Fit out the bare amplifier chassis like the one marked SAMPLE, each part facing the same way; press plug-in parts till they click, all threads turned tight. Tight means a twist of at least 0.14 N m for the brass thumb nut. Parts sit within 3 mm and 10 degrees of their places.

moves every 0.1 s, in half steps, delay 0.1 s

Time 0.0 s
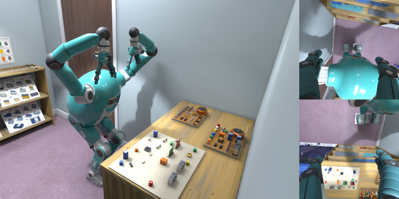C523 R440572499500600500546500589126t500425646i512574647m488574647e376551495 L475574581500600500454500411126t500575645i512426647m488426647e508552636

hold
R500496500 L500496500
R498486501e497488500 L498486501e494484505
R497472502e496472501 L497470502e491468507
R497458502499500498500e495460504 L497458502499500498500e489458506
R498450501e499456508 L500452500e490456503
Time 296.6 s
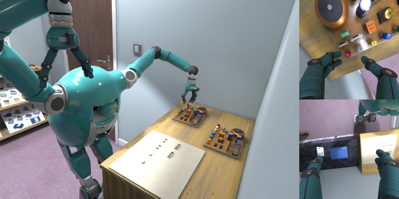C523 R437537386500600500561500579126t500425646i512574647m488574647e373514397 L581630567500600500410500456043t500536646i512476647m488476647e513547587

Lt500488500i500504500m500504500
Lt500498499i500503499m500503499
Lt500493498i500508498m500508498
L500498500t500497500i500501500m500501500
L500492500t500492499i500505499m500505499
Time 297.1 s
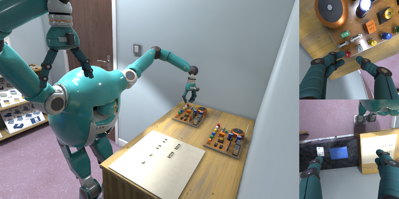C523 R437537386500600500561500579126t500425646i512574647m488574647e373514397 L581630567500600500410500456025t500524645i512483646m488483646e513547587

L500482500t500499501i500498501m500497501
L500468500t500498500i500501500m500501500
L500456498t500504501i500493501m500493501
L502444482t500512500i500485500m500485500
L504440464t500521500i500477500m500477500
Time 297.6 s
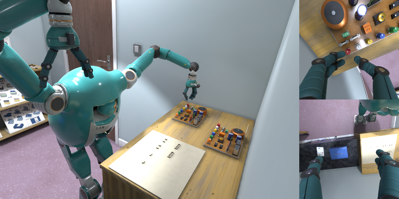C523 R437537386500600500561500579126t500425646i512574647m488574647e373514397 L581622566500600500410500456024t500522645i512481647m488481647e512546587

L506446444t500526500i500473500m500473500
L510456431t500528500i500471500m500471500
L511464423t500529500i500471500m500471500
L511468419t500528499i500471499m500471499
L509474421t500518500
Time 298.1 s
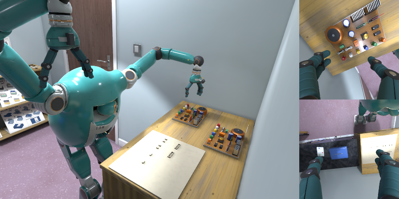C523 R437537386500600500561500579126t500425646i512574647m488574647e373514397 L583609549500600500410500456102t500560646i512441648m488441648e516548585

L508480426
L507486438t500504500i500497500m500497500
L505490452
L504494468
L502496478
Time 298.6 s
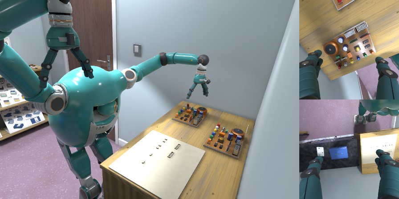C523 R437537386500600500561500579126t500425646i512574647m488574647e373514397 L585605532500600500410500456126t500576646i512426647m488426647e527557579

L501498488t500499500
L501500494
hold
hold
hold
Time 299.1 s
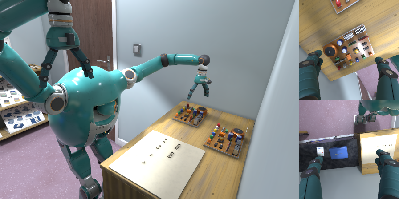C523 R437537386500600500561500579126t500425646i512574647m488574647e373514397 L585604530500600500410500456126t500575646i512426647m488426647e529559577

hold
hold
hold
hold
hold
